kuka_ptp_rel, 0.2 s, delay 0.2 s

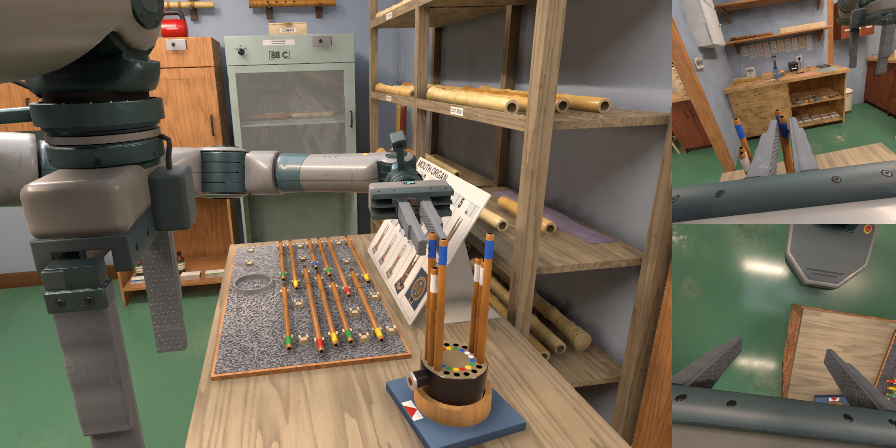R joints 111 50 -88 123 -68 97 -105, 469 -231 277, 0 0 -100, 0 100 0, 128. L joints 80 25 -76 50 -24 72 -85, 771 33 266, -9 -98 -17, -100 9 0, 17. Torso joints 616. Base. Camera 567 -526 489, 13 94 -31, 99 -14 -3

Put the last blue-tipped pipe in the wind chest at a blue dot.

R: PTP_REL {A1 0.03, A2 -0.04, A3 0.01, A4 0.02, A5 0.02, A6 0.00, A7 0.06}
L: PTP_REL {A1 3.00, A2 3.59, A3 -2.26, A4 2.69, A5 -3.01, A6 1.46, A7 3.32}
